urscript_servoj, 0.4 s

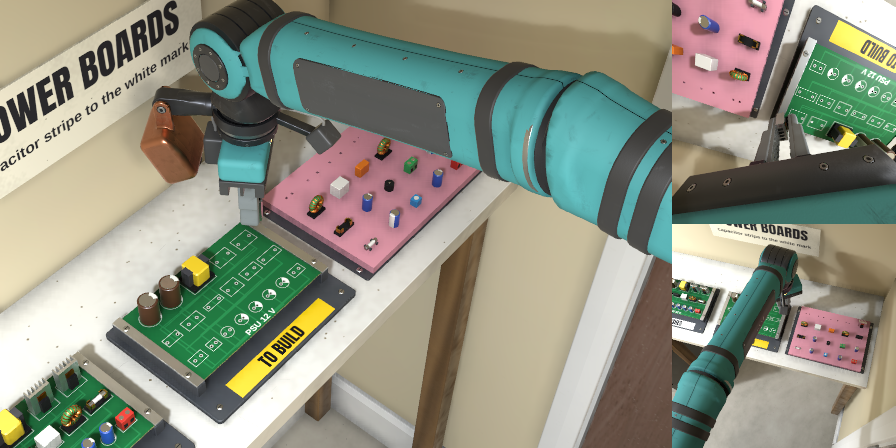R joints -4 15 91 0 73 -39, 802 46 46, 0 0 -100, -67 74 0, 13. Camera 173 539 873, 48 -48 -73, -68 -73 3
servoj([-0.0626, 0.2679, 1.5969, -0.0002, 1.2708, -0.6776])
rq_move(224)

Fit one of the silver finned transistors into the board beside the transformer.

servoj([-0.1265, 0.2595, 1.6106, -0.0018, 1.2646, -1.4448])
rq_move(255)
